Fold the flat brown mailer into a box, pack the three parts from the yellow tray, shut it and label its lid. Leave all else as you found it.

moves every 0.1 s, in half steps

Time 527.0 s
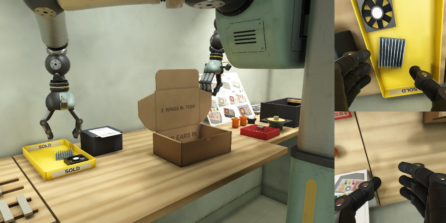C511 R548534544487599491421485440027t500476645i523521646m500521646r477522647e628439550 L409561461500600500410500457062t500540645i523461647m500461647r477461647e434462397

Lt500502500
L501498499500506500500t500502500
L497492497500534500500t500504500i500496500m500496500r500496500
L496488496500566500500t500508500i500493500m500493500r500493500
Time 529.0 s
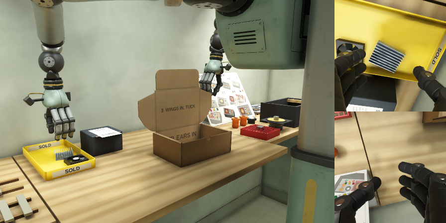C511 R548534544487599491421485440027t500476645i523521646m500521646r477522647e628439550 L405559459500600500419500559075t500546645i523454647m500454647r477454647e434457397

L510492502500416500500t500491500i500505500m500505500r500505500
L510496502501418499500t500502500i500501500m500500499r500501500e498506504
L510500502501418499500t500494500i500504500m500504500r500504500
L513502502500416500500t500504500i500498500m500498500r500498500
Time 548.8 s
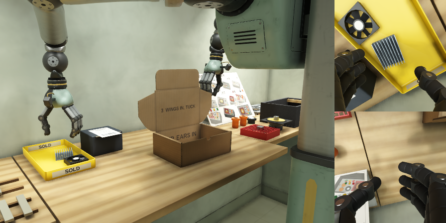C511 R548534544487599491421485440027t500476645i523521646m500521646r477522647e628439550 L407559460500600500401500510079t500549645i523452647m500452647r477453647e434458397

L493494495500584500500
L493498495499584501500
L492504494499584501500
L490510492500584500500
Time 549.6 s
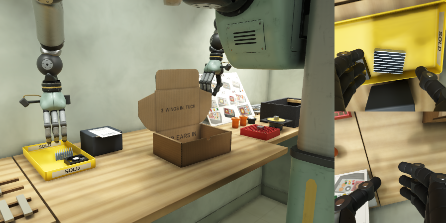C511 R548534544487599491421485440027t500476645i523521646m500521646r477522647e628439550 L404561459500600500456500590080t500550645i523452647m500452647r477452647e434455398

hold
L506492500500464500500t500497500i500501500m500501500r500501500
L510486502500428500500
L510486502500416500500t500490500i500504500m500504500r500504500
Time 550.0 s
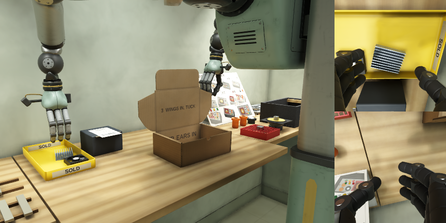C511 R548534544487599491421485440027t500476645i523521646m500521646r477522647e628439550 L404560459500600500440500580079t500549645i523452647m500452647r477452647e434456398

L510488502501416499500t500499500i500503500m500503500r500503500
L510492502501416499500t500496500i500503500m500503500r500503500
L510496502500418500500t500488499i500508500m500508500r500508500
L513500502500416500500t500502500i500501500m500501500r500499500e500510506
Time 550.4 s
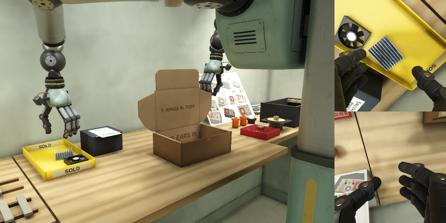C511 R548534544487599491421485440027t500476645i523521646m500521646r477522647e628439550 L406558460500600500402500522068t500542645i523456647m500456647r477457647e434459396

L513504505500416500500i500499500m500499500r500498500e501508510
L514508503501414499500
L514514503501420499500
L508510500500452500500
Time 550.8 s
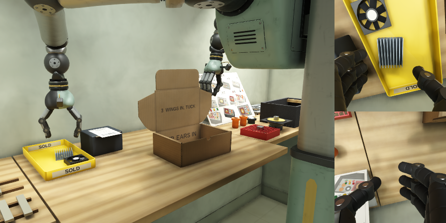C511 R548534544487599491421484440027t500476645i523521646m500521646r477522647e628439550 L409560461500600500405500467072t500545645i523456647m500456647r477455647e434462396

L503502500500482500500i500499500m500499500
hold
hold
L500492497500536500500t500502500i500498500m500498500r500498500
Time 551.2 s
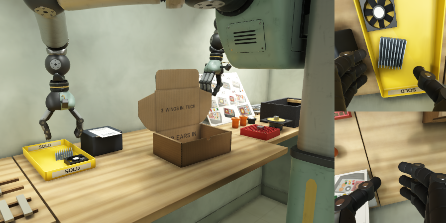C511 R548534544487599491421485440027t500476645i523521646m500521646r477522647e628439550 L409561461500600500411500454073t500546645i523455647m500455647r477455647e434462397

L496486496500572500500t500504500i500496500m500496500r500496500
L493486495500586500500r500497500
L493488495499586501500
L493492495500586503500e500478508
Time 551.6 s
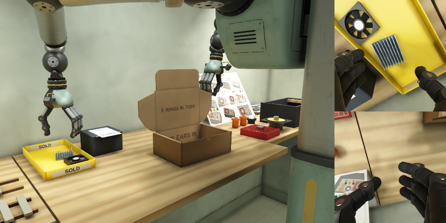C511 R548534544487599491421485440027t500476645i523521646m500521646r477522647e628439550 L407559460500600500401500510080t500549645i523452647m500452647r477452647e434459397

L495494494500586500500e501480510
L492498494500586500500
L492504494500584500500
L490510495499584501500
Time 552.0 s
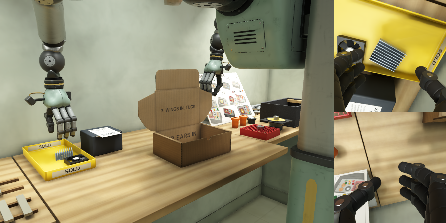C511 R548534544487599491421485440027t500476645i523521646m500521646r477522647e628439550 L405559459501600500426500568080t500550645i523452647m500452647r477452647e434456398

L492512494499580501500
L496508496501550501500
L500502497501518501500
hold
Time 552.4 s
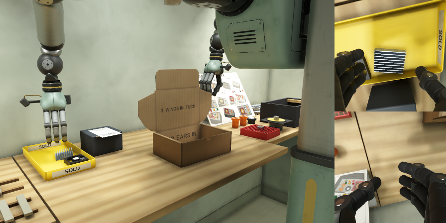C511 R548534544487599491421485440027t500476645i523521646m500521646r477522647e628439550 L404561459500600500457500590080t500550645i523452647m500452647r477452647e434456398

hold
L504492502500464500500t500497500i500501500m500501500r500501500
L507486502501428499500
L510486499501414499500t500490500i500504500m500504500r500504500
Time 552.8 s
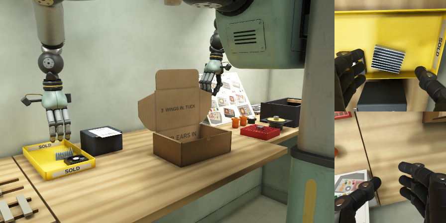C511 R548534544487599491421485440027t500476645i523521646m500521646r477522647e628439550 L404559459500600500435500576079t500548645i523452647m500452647r477453647e434456398

L511490501500416500500t500499500i500502500m500503500r500502500
L510492502500416500500t500495500i500503500m500503500r500503500e500504506
L510496502501414499500t500488499i500507500m500507500r500507500
L511498503501414499500t500501500i500502500m500501500r500502500
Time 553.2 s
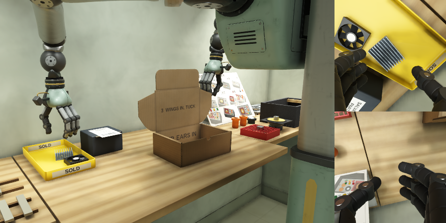C511 R548534544487599491421485440027t500476645i523521646m500521646r477522647e628439550 L406558460500600501403500523068t500542645i523456647m500456647r477456647e434458396

L513504502500416500500t500505500i500499500m500499500r500499500
L514510503500416500500
L514514503500420500500
L510508502500450500500
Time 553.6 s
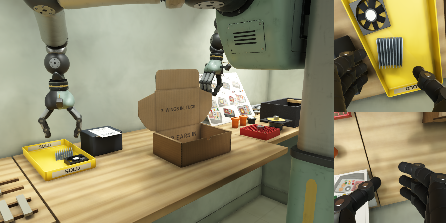C511 R548534544487599491421485440027t500476645i523521646m500521646r477522647e628439550 L408560461500600500405500468072t500545645i523456647m500456647r477456647e434462396

Lr500499500
hold
hold
L497492497500534500500t500504500i500496500m500496500r500496500
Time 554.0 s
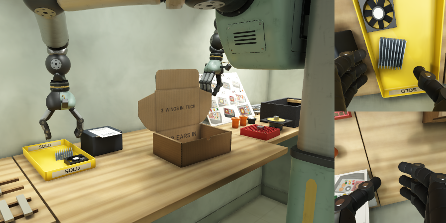C511 R548534544487599491421485440027t500476645i523521646m500521646r477522647e628439550 L409561461500600500411500455073t500546645i523455647m500456647r477455647e434463396

L494488497500570500500
L493486495500584500500e498476510
L494488497500584500500e501476510
L494490497500584500500
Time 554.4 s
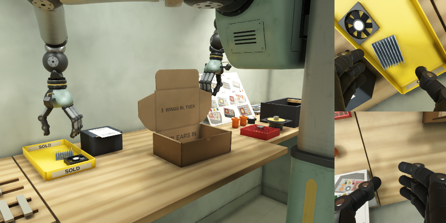C511 R548534544487599491421485440027t500476645i523521646m500521646r477522647e628439550 L407559460500600500400500510080t500550645i523452647m500452647r477452647e434458397

L495494494500584500500
L493498495500584500500
L492504494499582501500
L490510495500584503500
